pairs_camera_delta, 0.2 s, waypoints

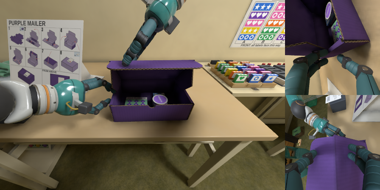R -33 -94 263, -61 74 28, -4 -39 92, 74, tips 0 -46 146, 12 45 147, -12 45 147. L -113 2 344, 53 -5 85, -25 95 21, 21, tips 0 20 146, 12 -19 147, -12 -18 146. Base. Head 0 38. Camera 1043, 0 -79 -61

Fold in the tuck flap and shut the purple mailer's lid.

R: position x=+0 y=+0 z=+1 rotation rx=+0.1 ry=+0.0 rz=+0.0 grip=+1 thumb thumb_x=+0 thumb_y=+1 thumb_z=-1 middle middle_x=+0 middle_y=+0 middle_z=+0 | L: position x=+0 y=+5 z=+4 rotation rx=+0.0 ry=+0.0 rz=+0.1 grip=-1 index index_x=+0 index_y=+1 index_z=-1 middle middle_x=+0 middle_y=+0 middle_z=+0 | base forward=+0 left=+0 turn_left=+0.0 | head pan=-0.3 tilt=+0.0
